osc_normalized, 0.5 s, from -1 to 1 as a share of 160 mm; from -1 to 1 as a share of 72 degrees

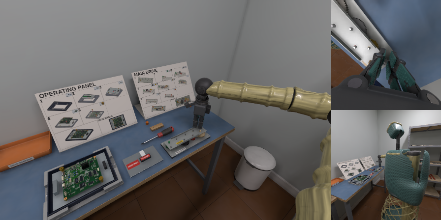R 669 -415 55, 0 0 -100, 74 -67 0, 13. Base. Head -20 35. Camera 133 -31 605, 77 -27 -58, -33 -94 0

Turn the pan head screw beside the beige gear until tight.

[-0.072, 0.021, 0.000, 0.003, 0.005, 0.675, 0.77, 0.000, 0.000, 0.000, 0.000, 0.000]
